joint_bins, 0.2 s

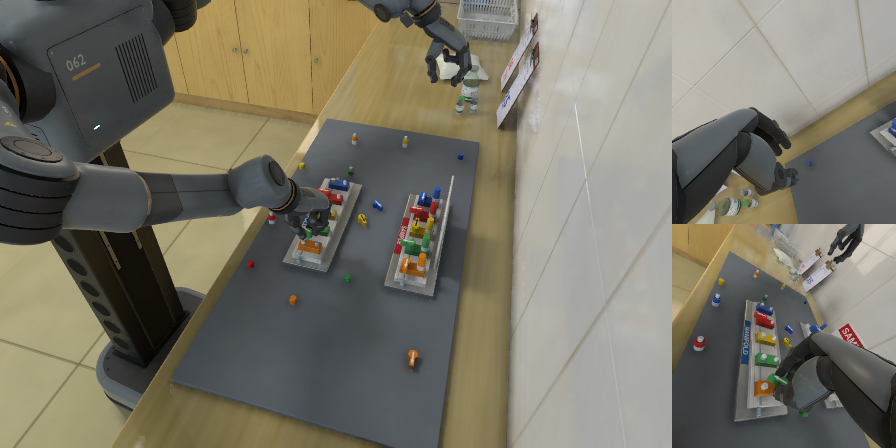R joints 86 48 -111 118 40 -24 52, 459 52 92, 0 0 -100, 39 92 0, 9, tips 16 35 123, 25 59 124, 6 60 124, -14 42 56. L joints 68 99 -80 100 78 -43 39, 607 502 251, 0 0 -100, -98 -21 0, 30, tips 17 -24 123, 26 -70 125, 6 -70 125, -13 -40 67. Torso joints 698. Base. Camera 786 -545 755, -29 66 -69, 92 40 0

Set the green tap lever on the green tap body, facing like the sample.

177 85 88 108 182 188 76 0 128 128 128 128 128 128 128 128 128 128 128 128 128 128 128 128 128 129 128 80 128 128 128 128 128 128 128 128 128 128 128 128 129 128 128 128
